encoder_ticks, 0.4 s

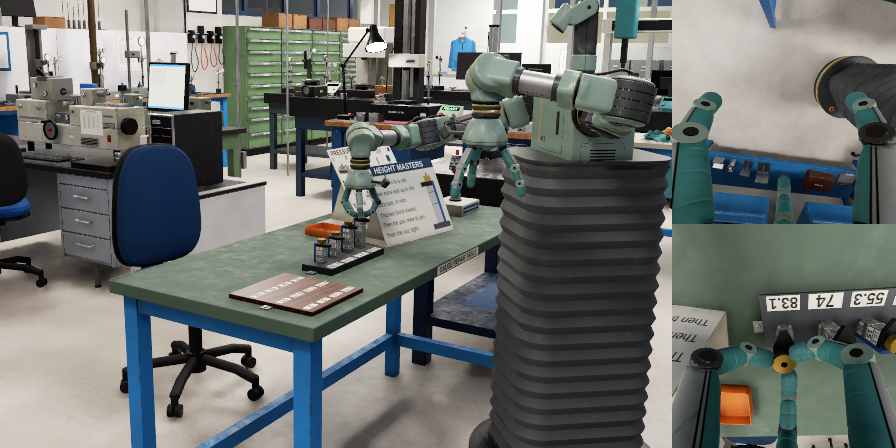R joints 68 34 -69 76 -148 114 164, 580 -247 100, 0 -1 -100, 96 29 -1, 20, tips 0 -20 132, 21 3 132, -8 11 131. L joints 113 71 -101 106 -122 122 -97, 424 420 303, 0 0 -100, 0 -100 0, 142, tips 0 82 147, 71 -41 147, -71 -41 147. Torso joints 430. Base. Camera 947 2000 582, -13 -97 -22, -99 13 1
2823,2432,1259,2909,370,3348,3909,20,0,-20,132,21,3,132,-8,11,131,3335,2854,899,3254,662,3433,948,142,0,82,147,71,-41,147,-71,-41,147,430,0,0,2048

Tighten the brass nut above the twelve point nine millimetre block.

2823,2432,1263,2906,372,3348,3913,27,0,-24,132,24,5,133,-12,13,131,3334,2854,899,3254,662,3433,948,142,0,82,147,71,-41,147,-71,-41,147,430,0,0,2048
